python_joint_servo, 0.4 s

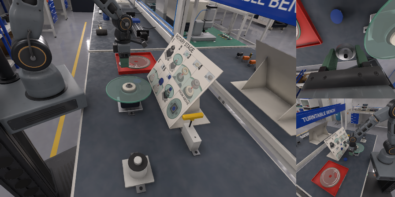R joints 5 12 126 0 42 19, 413 -30 147, 1 0 -100, -40 -92 0, 50. Torso joints 557. Base. Camera 51 -678 511, 50 60 -63, 80 -60 6
arm.servo_j([0.088, 0.206, 2.200, 0.002, 0.726, 0.324])
arm.gripper.move(0.050)
torso.move(0.557)
base.move(0.000, 0.000, 0.000)

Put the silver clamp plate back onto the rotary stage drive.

arm.servo_j([0.366, 0.132, 2.246, 0.000, 0.758, 0.048])
arm.gripper.move(0.040)
